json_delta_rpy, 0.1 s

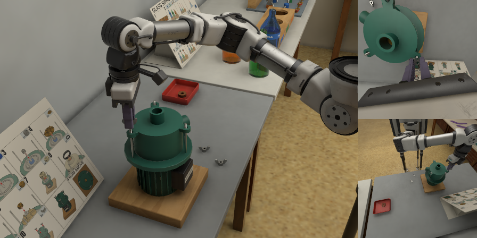R 722 211 285, 0 0 -100, -32 95 0, 14. Base. Camera 296 898 845, 33 -75 -57, -92 -39 -1

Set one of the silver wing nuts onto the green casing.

{"arm": {"position": {"x": 0.8, "y": -0.2, "z": -2.1}, "rotation": {"roll": 0.0, "pitch": 0.0, "yaw": 3.0}, "grip": 0.00}}
